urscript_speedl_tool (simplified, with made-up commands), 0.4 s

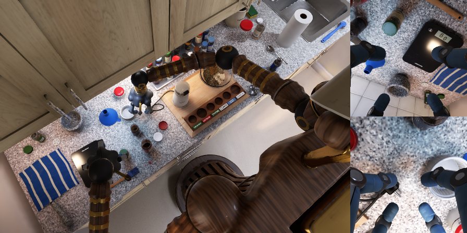R -151 1248 501, -7 99 -10, -73 2 69, 57, tips 0 -38 179, 39 0 179, 0 38 179, -38 0 179. L -274 1064 167, -20 94 27, 24 32 -92, 103, tips 0 61 179, 61 0 179, 0 -62 179, -61 0 179. Base. Camera 1333, 3 94 34, 100 -3 0

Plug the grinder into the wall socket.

right: speedl(in_tool([-0.024, -0.056, -0.010, 0.08, -0.07, -1.70]), a=5)
right: rq_move(196)
right: set_thumb([0.000, 0.006, 0.000])
right: set_index([-0.010, 0.000, -0.004])
right: set_middle([0.000, -0.009, -0.003])
right: set_ring([0.009, 0.000, -0.003])
left: speedl(in_tool([0.000, 0.000, 0.000, 0.00, 0.00, 0.00]), a=5)
left: rq_move(120)
left: set_thumb([0.000, 0.000, 0.000])
left: set_index([0.000, 0.000, 0.000])
left: set_middle([0.000, 0.000, 0.000])
left: set_ring([0.000, 0.000, 0.000])
set_base([0.000, 0.000, 0.000])
